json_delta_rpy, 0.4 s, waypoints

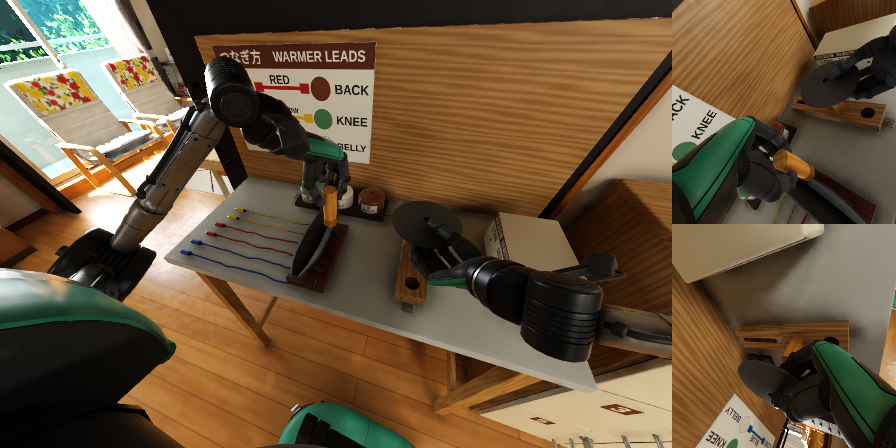R 471 -10 150, 77 64 5, 10 -4 -99, 12, tips 16 34 124, 23 61 125, 4 60 125, -12 56 121, -28 58 109. L 442 187 204, 1 1 -100, -86 52 -1, 19, tips 15 -30 124, 21 -66 126, 3 -62 125, -13 -58 122, -28 -60 109. Base. Camera 141 33 465, 64 30 -71, 38 -92 -5

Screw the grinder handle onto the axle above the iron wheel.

{"right": {"position": {"x": 0.1, "y": -0.2, "z": -2.3}, "rotation": {"roll": 0.2, "pitch": -0.3, "yaw": 0.0}, "grip": 0.00, "thumb": {"thumb_x": 2.0, "thumb_y": 36.0, "thumb_z": -18.0}, "index": {"index_x": -3.0, "index_y": -24.0, "index_z": -11.0}, "middle": {"middle_x": 0.7, "middle_y": -11.7, "middle_z": -4.7}, "ring": {"ring_x": 0.7, "ring_y": -5.7, "ring_z": -2.3}, "little": {"little_x": 0.1, "little_y": 0.0, "little_z": 0.0}}, "left": {"position": {"x": -0.1, "y": -2.4, "z": 0.7}, "rotation": {"roll": 0.0, "pitch": 0.0, "yaw": 2.0}, "grip": 0.04, "thumb": {"thumb_x": 2.5, "thumb_y": -19.1, "thumb_z": -6.1}, "index": {"index_x": -0.7, "index_y": 13.3, "index_z": -4.0}, "middle": {"middle_x": 0.5, "middle_y": 6.5, "middle_z": -2.7}, "ring": {"ring_x": 0.0, "ring_y": 0.1, "ring_z": 0.0}}, "base": {"forward": 0.0, "left": -0.1, "turn_left": 0.0}}
